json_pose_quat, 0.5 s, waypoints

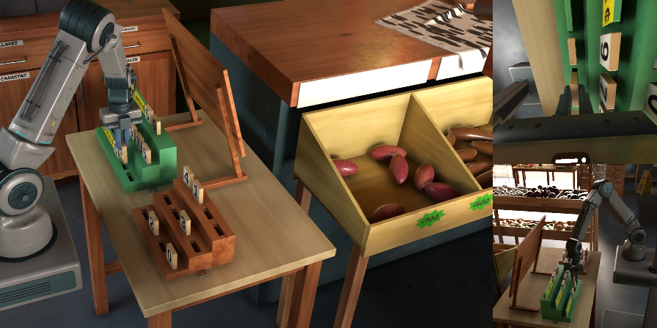R 387 320 107, 0 0 -100, 100 3 0, 11. Base. Camera 45 -1117 1103, 38 72 -58, 90 -42 7
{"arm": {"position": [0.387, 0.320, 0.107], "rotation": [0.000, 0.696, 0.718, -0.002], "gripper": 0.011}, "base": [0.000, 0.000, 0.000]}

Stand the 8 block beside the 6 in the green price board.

{"arm": {"position": [0.388, 0.321, 0.070], "rotation": [0.004, 0.696, 0.718, -0.002], "gripper": 0.000}}
